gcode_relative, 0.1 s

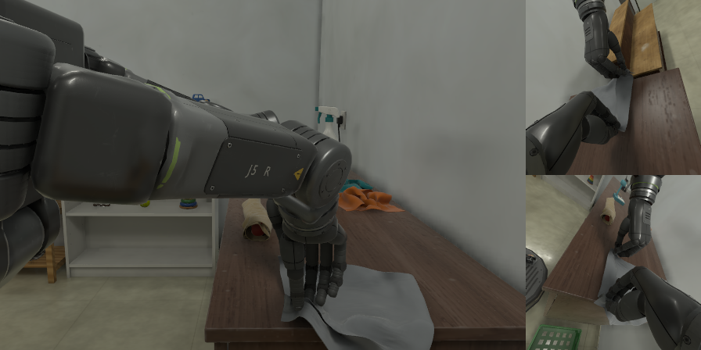R 449 -152 848, 0 0 -100, 27 96 0, 0, tips 16 39 124, 22 54 126, 4 53 125, -12 48 121, -27 50 109. L 449 -6 848, 5 2 -100, -53 85 -1, 0, tips 9 -42 124, 18 -48 125, 3 -49 126, -12 -47 122, -28 -49 109. Base. Camera 377 -670 1108, 4 98 -18, 100 -4 1

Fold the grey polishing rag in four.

T1 G91 G1 X-1.3 Y-0.1 Z-1.9
T2 G91 G1 X-1.1 Y-0.1 Z-1.3
